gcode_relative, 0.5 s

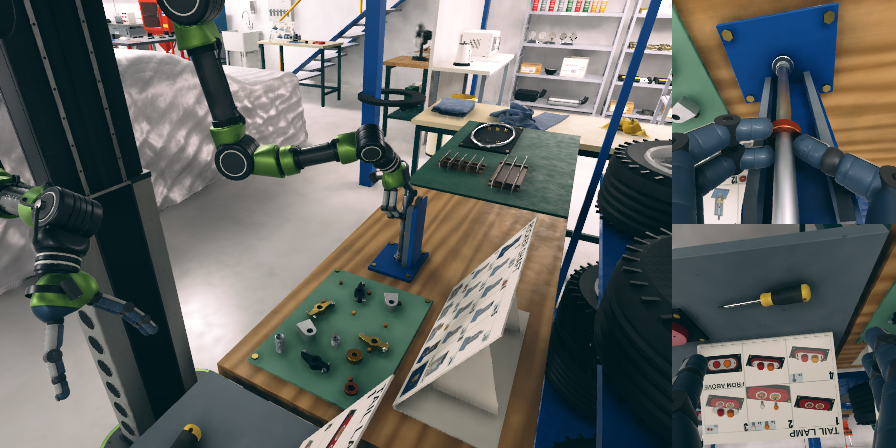R 334 -290 1079, 57 0 -82, 0 100 0, 126, tips 0 -75 146, 12 74 147, -12 74 147. L 530 456 1038, 30 -3 -95, 22 97 4, 14, tips 0 15 129, 12 -17 131, -12 -14 129. Base. Camera 875 -511 1581, -44 75 -49, 86 51 1

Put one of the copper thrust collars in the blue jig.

T1 G91 G1 X0.0 Y0.1 Z0.0
T2 G91 G1 X0.4 Y0.5 Z-81.0 A0.0 B0.0 C0.0 S0.5
T2 M100 (thumb) 0.0 -1.7 -0.9
T2 M100 (index) 0.0 1.3 1.0
